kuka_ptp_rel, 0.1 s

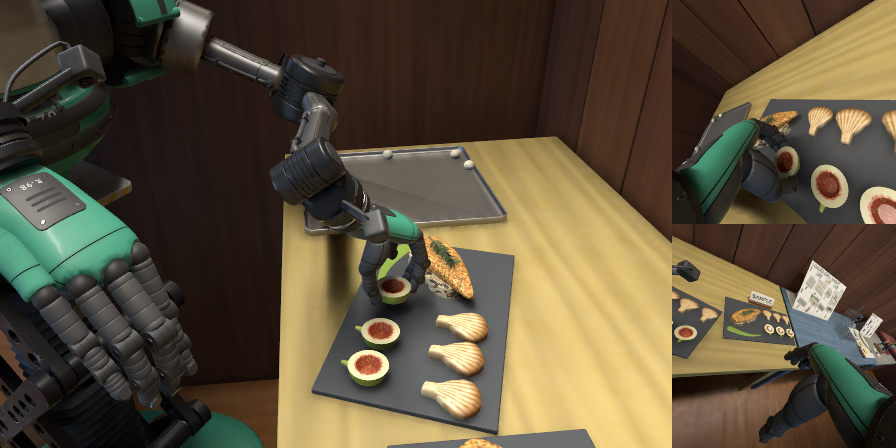R joints 84 63 -65 128 62 -87 61, 465 -182 226, 0 0 -100, 100 0 0, 96, tips 15 -12 123, 21 106 124, 4 106 125, -13 107 122, -28 104 102. L joints 65 33 -70 99 31 -114 115, 513 172 50, 0 1 -100, -45 -89 -1, 37, tips 15 -21 124, 23 -73 125, 7 -73 125, -10 -42 56, -22 -42 51. Torso joints 257. Base. Camera 773 -359 504, -47 72 -51, 85 52 -4

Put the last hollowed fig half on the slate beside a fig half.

L: PTP_REL {A1 -0.67, A2 -0.11, A3 -0.32, A4 -0.47, A5 -0.56, A6 0.78, A7 0.25}
L: GRIP(22.2)
L: SET_thumb({thumb_x 0.0, thumb_y 1.5, thumb_z 0.5})
